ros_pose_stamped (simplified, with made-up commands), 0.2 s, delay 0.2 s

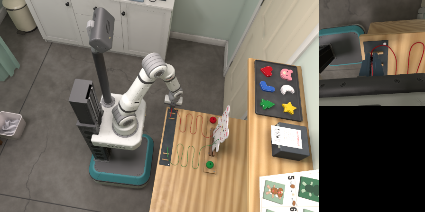R 340 185 68, 0 0 -100, 100 -3 0, 4. Base. Camera 239 -629 1615, 1 47 -89, 99 11 7
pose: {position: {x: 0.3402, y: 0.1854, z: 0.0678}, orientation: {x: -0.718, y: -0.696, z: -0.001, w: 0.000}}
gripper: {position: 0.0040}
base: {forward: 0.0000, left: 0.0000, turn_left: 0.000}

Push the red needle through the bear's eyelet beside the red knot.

pose: {position: {x: 0.3450, y: 0.1818, z: 0.0734}, orientation: {x: -0.699, y: -0.715, z: 0.013, w: -0.003}}
gripper: {position: 0.0000}
base: {forward: 0.0000, left: 0.0000, turn_left: 0.001}
